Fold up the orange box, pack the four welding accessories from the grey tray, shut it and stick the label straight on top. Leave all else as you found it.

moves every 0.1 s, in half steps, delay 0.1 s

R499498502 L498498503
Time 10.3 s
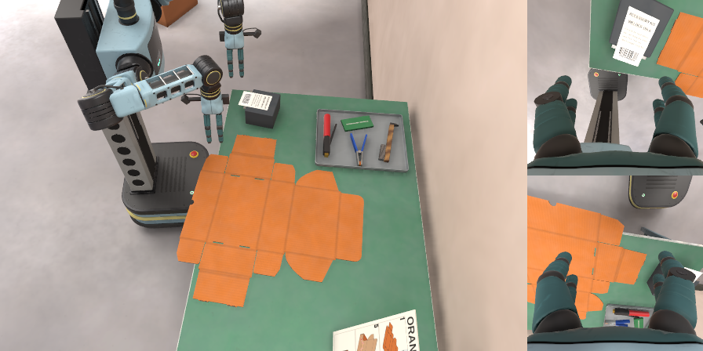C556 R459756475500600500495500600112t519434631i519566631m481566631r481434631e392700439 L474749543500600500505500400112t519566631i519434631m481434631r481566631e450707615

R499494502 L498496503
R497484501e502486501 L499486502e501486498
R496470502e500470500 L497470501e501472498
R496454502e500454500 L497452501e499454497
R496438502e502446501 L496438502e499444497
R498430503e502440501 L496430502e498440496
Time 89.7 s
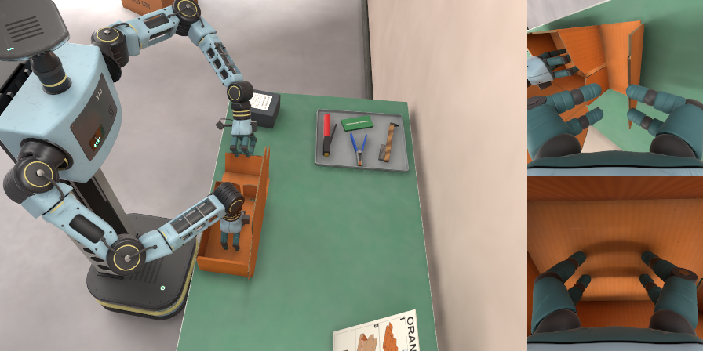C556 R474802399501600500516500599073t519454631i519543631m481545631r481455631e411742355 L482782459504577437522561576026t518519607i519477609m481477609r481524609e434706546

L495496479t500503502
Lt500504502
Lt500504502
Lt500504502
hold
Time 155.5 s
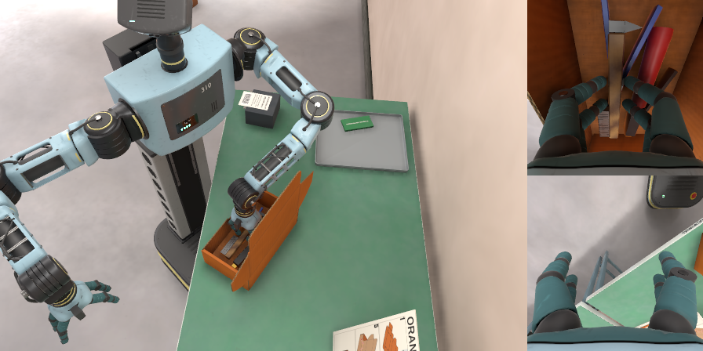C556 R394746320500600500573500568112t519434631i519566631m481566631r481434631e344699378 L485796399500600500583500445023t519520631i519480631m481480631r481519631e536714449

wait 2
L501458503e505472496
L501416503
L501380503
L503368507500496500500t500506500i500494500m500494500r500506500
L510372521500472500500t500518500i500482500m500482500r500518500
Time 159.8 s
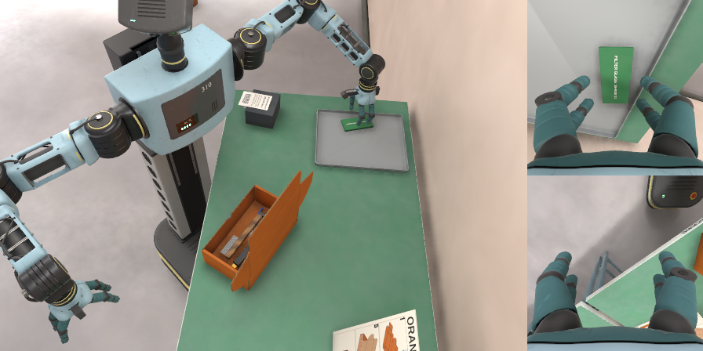C556 R394745321500600500573500568112t519434631i519566631m481566631r481434631e345699378 L589791517500600500480500598065t519540631i519460631m481460631r481540631e531699550

L499550502i500499500
L499528502t500501500
hold
hold
Lm500501500r500499500
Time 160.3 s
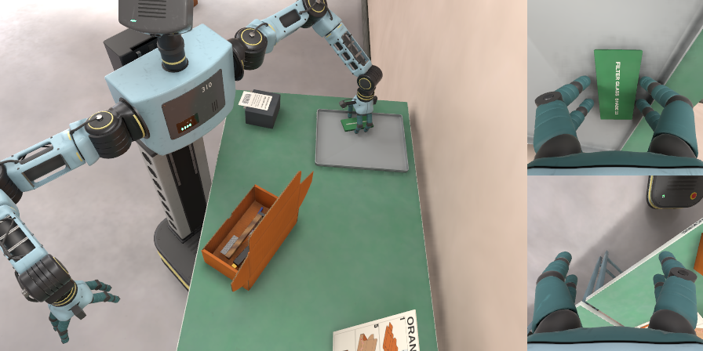C556 R395745320500600500573500568112t519434631i519566631m481566631r481434631e345699378 L589801516500600500480500598065t519540631i519459631m481460631r481540631e535700547

L497502501t500496500i500506500m500506500r500494500
Lt500497500i500503500m500503500r500497500
Lt500496500i500505500m500505500r500495500
Lt500499500i500501500m500499500r500501500
L499500502t500495500i500505500m500505500r500495500
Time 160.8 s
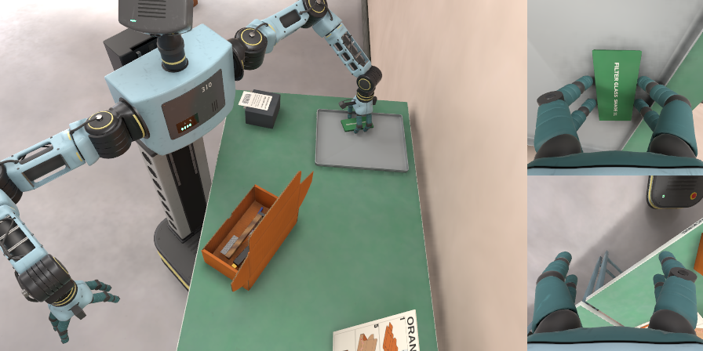C556 R395745320500600500573500568112t519434631i519566631m481566631r481434631e345699378 L589801516500600500480500598058t519537631i519463631m481464631r481536631e535700546

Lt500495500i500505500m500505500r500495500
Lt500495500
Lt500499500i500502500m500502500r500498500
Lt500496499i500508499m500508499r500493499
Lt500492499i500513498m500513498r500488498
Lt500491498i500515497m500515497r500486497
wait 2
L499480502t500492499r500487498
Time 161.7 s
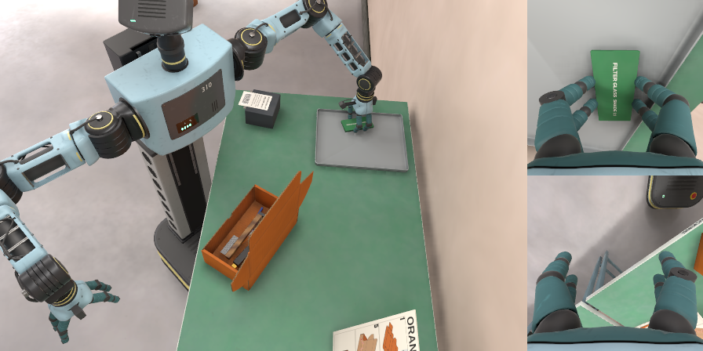C556 R395745320500600500573500568112t519434631i519566631m481566631r481434631e345699378 L589801516500600500480500598050t519533631i519466631m481466631r481533631e535700546

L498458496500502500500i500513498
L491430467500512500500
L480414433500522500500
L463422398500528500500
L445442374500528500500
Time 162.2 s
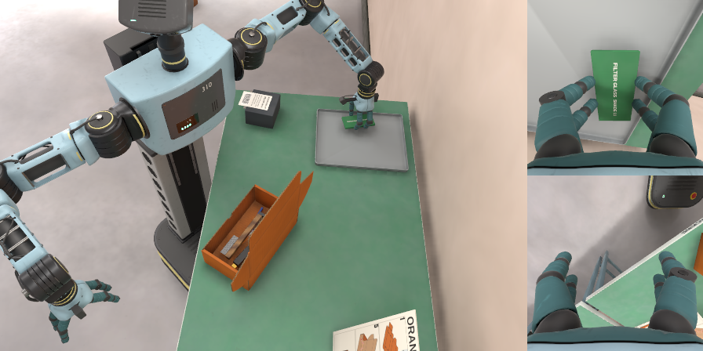C556 R395745321500600500573500568112t519434631i519566631m481566631r481434631e345699378 L587791511500600500487500599051t519533631i519466631m481467631r481533631e533699549

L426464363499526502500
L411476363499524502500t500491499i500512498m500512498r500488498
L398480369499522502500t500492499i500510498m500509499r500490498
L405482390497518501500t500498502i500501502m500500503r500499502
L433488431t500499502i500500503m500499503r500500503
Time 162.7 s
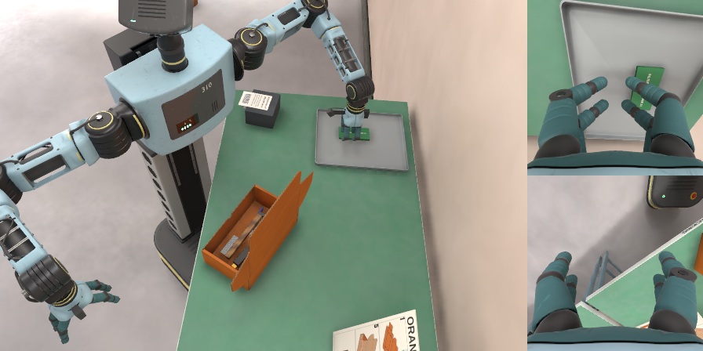C556 R395745320500600500573500568112t519434631i519566631m481566631r481434631e345699378 L572784485500600501504499600020t519520629i519484628m481484628r481516628e536699546

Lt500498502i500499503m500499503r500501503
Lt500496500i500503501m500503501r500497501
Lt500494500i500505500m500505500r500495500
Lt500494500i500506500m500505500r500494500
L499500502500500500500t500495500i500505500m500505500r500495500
